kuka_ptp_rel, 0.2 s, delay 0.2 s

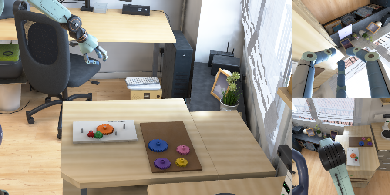R joints -16 21 108 -8 13 7, 588 170 208, 56 15 -81, 78 23 58, 27, tips 0 -21 146, 18 11 146, -19 11 146. Torso joints 321. Base. Camera 123 -1570 1042, 33 80 -50, 94 -35 6

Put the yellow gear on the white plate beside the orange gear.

PTP_REL {A1 -0.04, A2 0.01, A3 -0.01, A4 -0.13, A5 0.01, A6 0.15}
GRIP(26.8)
SET_base({forward -6.4, left -33.9, turn_left 2.82})
